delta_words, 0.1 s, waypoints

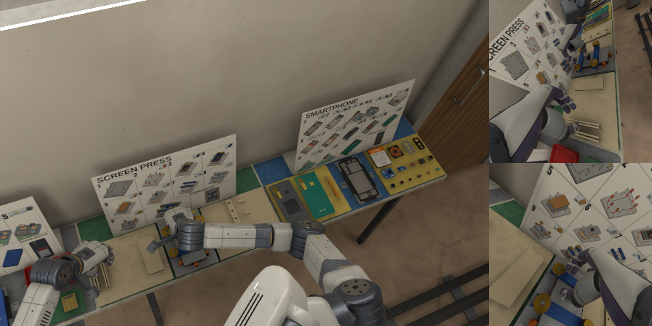R -101 1329 539, 0 100 0, -42 0 91, 38, tips 15 20 124, 24 73 125, 6 73 125, -10 40 66, -21 39 60. L -293 1286 407, 0 100 0, -52 0 -85, 26, tips 15 -26 124, 24 -68 125, 7 -67 125, -10 -41 66, -21 -39 59. Base. Camera 1404, 7 86 51, 100 -8 0

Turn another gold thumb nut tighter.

R right 20 near 5 tipnear 1 ccw 20 open 1t500500500i499501500m500501500l500500500 L left 1 down 1 near 1 ccw 1 open 1t500500500i500501500m500500500r500500500l500500500 B500499500
